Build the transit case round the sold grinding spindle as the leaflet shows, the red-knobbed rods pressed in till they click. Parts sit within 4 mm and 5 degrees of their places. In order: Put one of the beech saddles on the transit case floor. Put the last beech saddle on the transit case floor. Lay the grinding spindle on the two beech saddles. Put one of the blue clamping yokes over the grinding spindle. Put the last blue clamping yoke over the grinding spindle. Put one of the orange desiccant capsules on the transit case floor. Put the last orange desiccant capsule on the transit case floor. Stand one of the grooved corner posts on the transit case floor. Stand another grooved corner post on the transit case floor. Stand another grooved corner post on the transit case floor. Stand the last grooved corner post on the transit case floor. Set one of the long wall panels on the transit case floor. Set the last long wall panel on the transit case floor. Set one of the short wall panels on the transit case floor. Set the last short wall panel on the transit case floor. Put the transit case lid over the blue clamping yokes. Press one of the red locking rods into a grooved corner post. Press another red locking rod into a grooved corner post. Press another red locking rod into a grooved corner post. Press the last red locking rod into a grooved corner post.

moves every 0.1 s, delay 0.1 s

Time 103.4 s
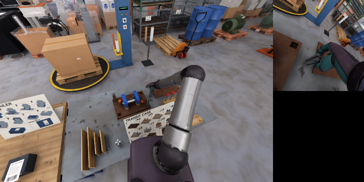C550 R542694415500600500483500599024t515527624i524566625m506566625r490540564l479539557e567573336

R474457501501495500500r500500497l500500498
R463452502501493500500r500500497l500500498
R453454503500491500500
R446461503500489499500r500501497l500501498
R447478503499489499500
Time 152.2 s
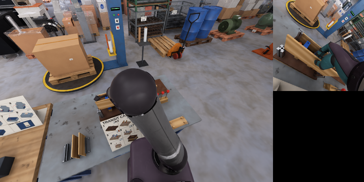C550 R456655361501600504460497591001t516535624i524553625m508550624r490543556l478542551e501540284

R502491499
R501491499
hold
hold
R501498499
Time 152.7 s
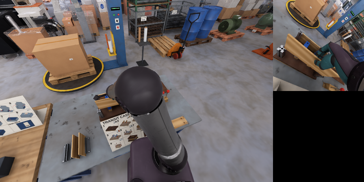C550 R456653361502600504460497592001t516535624i524553625m508550625r490543556l478542551e504538284

hold
hold
R502500499501497500500
R502502499501495500500
R502503499502494499500
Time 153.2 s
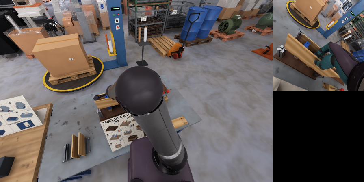C550 R456653361501600504458497590001t516535624i524553625m508550625r490543556l478542551e505538284

R502503499
R501502498501497499500
R501502498
R501503499
R501505499
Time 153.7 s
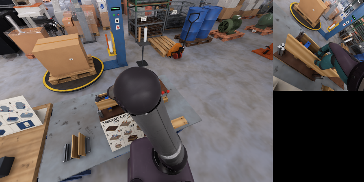C550 R456654361502600506454496589001t516535624i524553625m508550625r490543556l478542551e504539284

R501506499
R501506499
hold
hold
hold
